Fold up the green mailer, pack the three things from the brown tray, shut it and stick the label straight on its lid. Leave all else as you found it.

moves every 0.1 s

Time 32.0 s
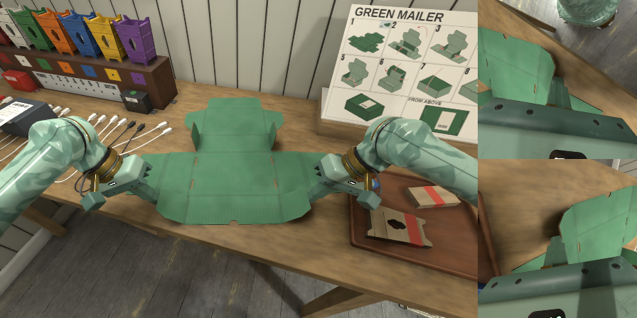C549 R541610315454589500411454500000e620572268 L454609313546589500411546500000e385585261 E500549

R474481499500500499500 L526481500500500501500
R470487499500500496500 L530486500500500504500
R469494499500500495500 L531494500500500505500
R469501500500500495500e473506524 L531501500500500504500e523504522
R471508499500500496500 L529508500500500504500e525508517
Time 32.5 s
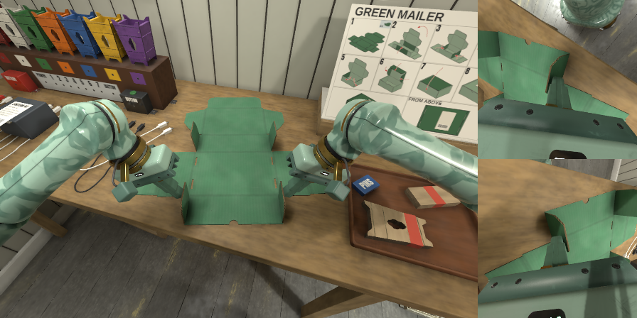C549 R526605314459591500409459500000e610572281 L469604313541591500409541500000e393583273 E500549

R473513499500500496500 L527513499500500504500e524509513
R478517499 L522517499e520512506
R483518500 L516519499
R489517499 L510518499
R494514499 L506514499
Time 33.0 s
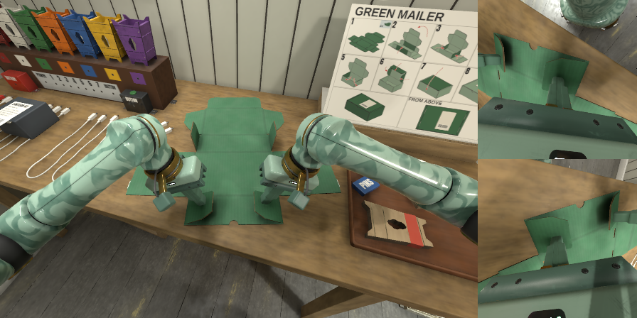C549 R515613314462593500407462500000e600577285 L479612313538593500407538500000e403589276 E500549

R497508499 L503508499
R501501500500500498500 L500500499500500502500
R507486500500500492500 L494486500500500508500
R515472500500500486500 L486472500500500514500
R525468500501500484500 L474467500500500516500
